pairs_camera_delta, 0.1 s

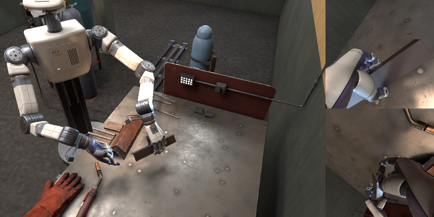R -208 203 1092, 100 -1 4, -2 74 67, 0, tips 33 78 94, 29 110 122, 5 41 64, -10 38 59, -22 37 55. L -50 203 1217, -4 76 65, -56 -55 61, 40, tips 16 -19 124, 21 -75 125, 4 -74 125, -13 -76 121, -28 -79 109. Base. Camera 1091, 2 -74 -68

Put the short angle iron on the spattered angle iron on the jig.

R: position x=+0 y=-1 z=+0 rotation rx=+0.0 ry=+0.0 rz=+0.0 thumb thumb_x=+0 thumb_y=+0 thumb_z=+0 middle middle_x=+0 middle_y=+0 middle_z=+0 ring ring_x=+0 ring_y=+0 ring_z=+0 little little_x=+0 little_y=+0 little_z=+1 | L: position x=-1 y=-3 z=-1 rotation rx=+0.0 ry=+0.1 rz=-0.1 grip=-15 thumb thumb_x=-1 thumb_y=-12 thumb_z=-2 index index_x=+0 index_y=+7 index_z=-1 middle middle_x=+0 middle_y=+0 middle_z=+0 ring ring_x=+0 ring_y=+3 ring_z=-1 little little_x=+0 little_y=+1 little_z=+0 | base forward=+0 left=+0 turn_left=+0.0
